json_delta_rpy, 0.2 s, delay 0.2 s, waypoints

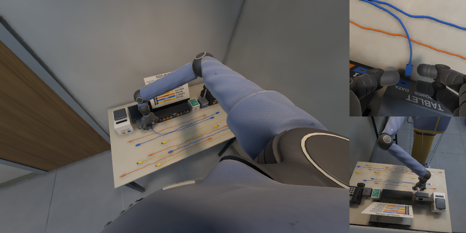R 738 -60 59, 6 -6 -100, -24 97 -8, 26, tips 0 -25 159, 15 24 160, -15 24 160. Base. Camera 128 -34 938, 56 -23 -79, -38 -92 0

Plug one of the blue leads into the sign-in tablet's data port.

{"arm": {"position": {"x": 2.7, "y": 1.0, "z": -2.2}, "rotation": {"roll": 1.1, "pitch": -0.1, "yaw": 2.7}, "grip": 0.16, "thumb": {"thumb_x": 0.0, "thumb_y": 0.2, "thumb_z": 0.2}, "index": {"index_x": 0.0, "index_y": -0.8, "index_z": -0.5}, "middle": {"middle_x": 0.0, "middle_y": -0.1, "middle_z": 0.6}}}
